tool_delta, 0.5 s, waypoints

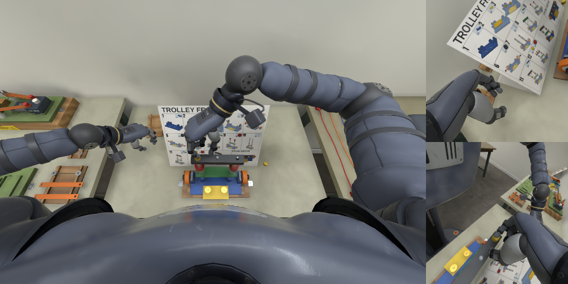R -26 385 161, 5 97 -25, -96 -2 -27, 13, tips 15 27 124, 16 66 125, 6 43 70, -10 41 65, -21 38 58. L -270 549 267, 0 100 -1, -64 0 -76, 28, tips 15 -26 124, 24 -69 126, 7 -68 125, -10 -40 66, -21 -39 60. Base. Head 0 63. Camera 692, 0 89 45, 100 0 0

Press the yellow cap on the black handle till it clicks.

R495499516500500500501t500501500i499502501m500500504r500499501l501501501 L499500500500500500501t500500500i500499500m500500500r500500500l500500500 B500500500
